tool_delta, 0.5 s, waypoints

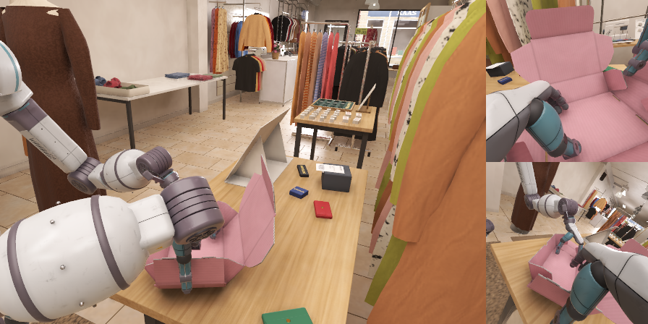R -101 459 542, -1 99 10, -7 -10 99, 84, tips 22 -13 152, 22 130 153, 9 54 92. L -122 555 763, 10 91 -41, -99 7 -9, 76, tips 25 -12 154, 30 -109 155, 6 -109 154. Base. Camera 581, 1 38 92, 100 -4 0

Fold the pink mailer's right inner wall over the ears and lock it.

R498505460500500500490t500510502i500495502 L511499476500500500522t494519498i500486497m499485498 B500500500
